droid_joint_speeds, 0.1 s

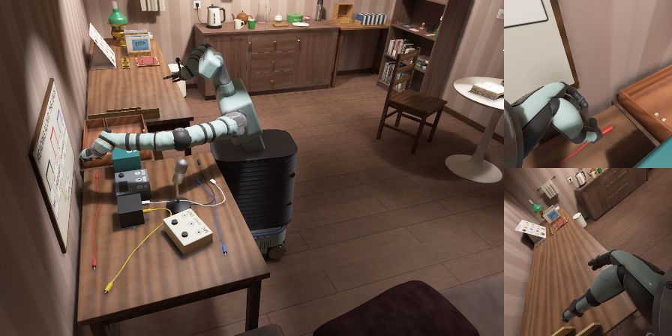R joints -9 122 58 144 155 -164 -65, 423 -362 236, 87 -32 -36, -46 -79 -40, 81, tips 13 -10 103, 18 89 104, 3 90 105. L joints 105 64 -82 49 142 -58 29, 769 288 116, -1 -57 -82, -100 -5 5, 14, tips 14 -21 90, 14 -58 92, 5 -36 62. Torso joints 95. Base. Camera 380 1756 998, -18 -82 -55, -98 19 4

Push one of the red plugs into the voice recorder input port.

[0.00, 0.00, 0.00, 0.00, 0.00, 0.00, 0.00, 0.00, 0.000, 0.000, 0.000, 0.000, 0.000, 0.000, 0.000, 0.000, 0.000, -0.33, -0.11, 0.13, -0.08, -0.04, 0.22, -0.27, 0.83, 0.000, 0.000, 0.000, 0.000, 0.000, 0.000, 0.000, 0.000, 0.000, 0.000, 0.000, 0.000, 0.00]
